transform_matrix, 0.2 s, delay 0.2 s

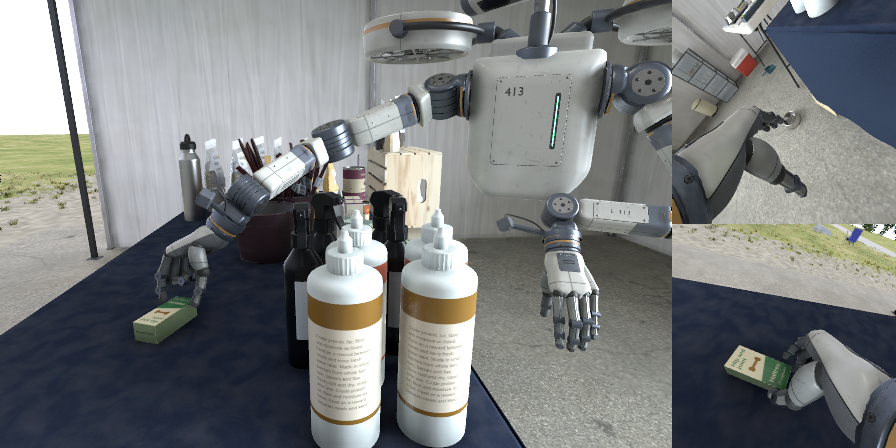R 552 -530 778, 37 6 -93, 16 -99 0, 34, tips 15 14 124, 15 82 125, 6 44 74, -10 41 66, -21 39 60. L 242 82 712, 0 0 -100, -97 -24 0, 96, tips 15 12 123, 21 -106 124, 4 -106 125, -13 -107 122, -28 -104 102. Camera 1011 18 1079, -87 -43 -25, -45 89 -1
right matrix: 0.915 0.160 0.371 0.552 0.147 -0.987 0.063 -0.530 0.377 -0.003 -0.926 0.778; gripper: 0.034; thumb: 0.015 0.014 0.124; index: 0.015 0.082 0.125; middle: 0.006 0.044 0.074; ring: -0.010 0.041 0.066; little: -0.021 0.039 0.060
left matrix: 0.241 -0.970 -0.001 0.242 -0.970 -0.241 -0.005 0.082 0.004 0.002 -1.000 0.712; gripper: 0.096; thumb: 0.015 0.012 0.123; index: 0.021 -0.106 0.124; middle: 0.004 -0.106 0.125; ring: -0.013 -0.107 0.122; little: -0.028 -0.104 0.102

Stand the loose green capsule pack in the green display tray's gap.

right matrix: 0.915 0.159 0.372 0.552 0.147 -0.987 0.062 -0.530 0.377 -0.002 -0.926 0.760; gripper: 0.028; thumb: 0.015 0.017 0.124; index: 0.015 0.076 0.125; middle: 0.007 0.044 0.074; ring: -0.010 0.041 0.065
